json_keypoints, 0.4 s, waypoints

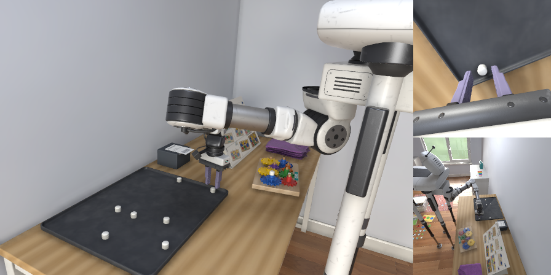R 609 -49 44, 0 1 -100, 100 -4 0, 36. Base. Camera 59 761 553, 56 -77 -32, -80 -60 5
{"arm": {"points": [609.1, -49.9, 163.6, 580.7, -48.0, 43.8, 636.7, -50.3, 43.5]}, "base": [0.0, 0.0, 0.000]}

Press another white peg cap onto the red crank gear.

{"arm": {"points": [608.4, -49.3, 140.6, 580.1, -47.4, 20.7, 636.0, -49.8, 20.5]}}
